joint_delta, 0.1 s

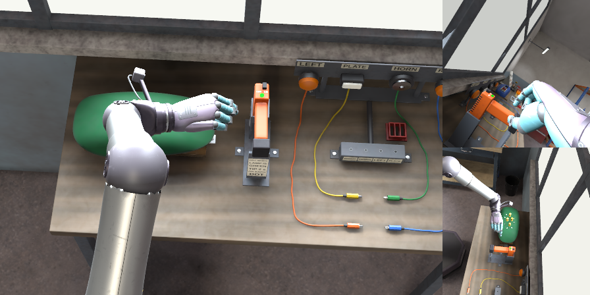R joints 8 57 19 86 79 -84 -37, 644 -159 243, 22 -60 -77, 15 -76 63, 12, tips 15 28 125, 15 65 125, 7 44 74, -10 40 66, -22 39 59. Torso joints 826. Camera -95 -200 1649, 42 3 -90, 9 -100 1

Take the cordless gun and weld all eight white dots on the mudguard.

R488567443463416509476499t500500500i500500500m500500500r500500500l501500499
